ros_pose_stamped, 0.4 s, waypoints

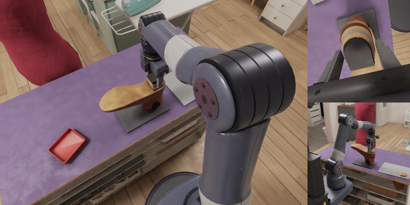R 527 -69 192, -1 0 -100, -100 -4 1, 60. Base. Camera 153 136 731, 45 -24 -86, -49 -87 -2
pose: {position: {x: 0.5266, y: -0.0688, z: 0.1921}, orientation: {x: 0.721, y: -0.693, z: -0.005, w: 0.002}}
gripper: {position: 0.0597}
base: {forward: 0.0000, left: 0.0000, turn_left: 0.000}

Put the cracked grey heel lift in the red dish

pose: {position: {x: 0.5261, y: -0.0690, z: 0.1924}, orientation: {x: 0.721, y: -0.693, z: -0.005, w: 0.002}}
gripper: {position: 0.0387}
base: {forward: 0.0001, left: -0.0001, turn_left: 0.001}
